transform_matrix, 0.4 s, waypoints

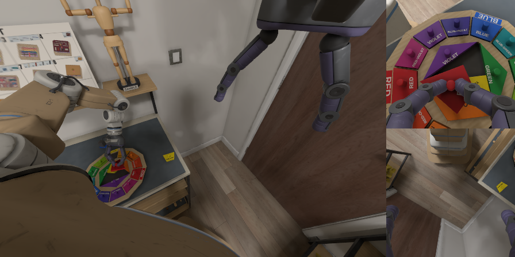R 283 24 530, 0 0 -100, 0 100 0, 126, tips 0 -74 146, 0 74 147. L 179 516 84, -53 -22 -82, -39 92 0, 7, tips 0 12 145, 0 -11 146. Base. Camera 87 43 651, 61 33 -72, 48 -88 0
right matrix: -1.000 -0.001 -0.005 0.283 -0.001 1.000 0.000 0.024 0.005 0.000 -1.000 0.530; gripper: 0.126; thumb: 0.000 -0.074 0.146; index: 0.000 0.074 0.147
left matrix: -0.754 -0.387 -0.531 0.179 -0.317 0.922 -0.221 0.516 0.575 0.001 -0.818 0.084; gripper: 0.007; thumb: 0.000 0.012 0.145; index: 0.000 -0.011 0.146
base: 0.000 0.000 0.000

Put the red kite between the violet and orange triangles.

right matrix: -1.000 0.000 -0.003 0.283 0.000 1.000 0.001 0.024 0.003 0.001 -1.000 0.530
left matrix: -0.626 -0.643 -0.442 0.166 -0.524 0.766 -0.372 0.506 0.577 -0.002 -0.816 0.059; gripper: 0.000; thumb: 0.000 0.002 0.141; index: 0.000 0.004 0.139
